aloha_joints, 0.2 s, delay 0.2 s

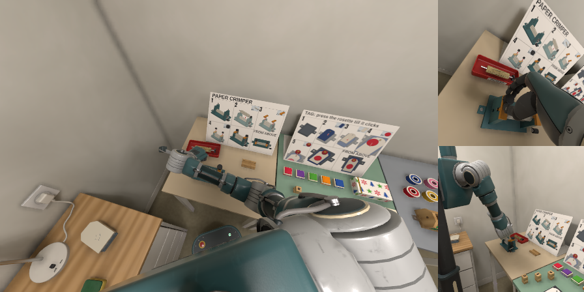R joints 20 8 -51 94 -17 -103 90, 478 -12 106, 1 1 -100, 69 -72 0, 20, tips 15 29 124, 23 64 125, 6 64 125, -10 43 55, -22 42 50. Torso joints 871. Base. Head -17 57. Camera 120 -22 779, 52 -16 -84, -29 -96 0
[0.357, 0.131, -0.885, 1.642, -0.300, -1.802, 1.573, 0.21, 0.015, 0.029, 0.124, 0.023, 0.064, 0.125, 0.006, 0.064, 0.125, -0.010, 0.043, 0.055, -0.022, 0.042, 0.050, 0.871, 0.000, 0.000, 0.000, -0.294, 1.000]

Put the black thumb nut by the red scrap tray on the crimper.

[0.360, 0.103, -0.874, 1.613, -0.319, -1.842, 1.610, 0.27, 0.015, 0.026, 0.124, 0.024, 0.068, 0.125, 0.006, 0.067, 0.126, -0.010, 0.043, 0.055, -0.021, 0.041, 0.051, 0.871, 0.000, 0.000, 0.000, -0.293, 0.999]
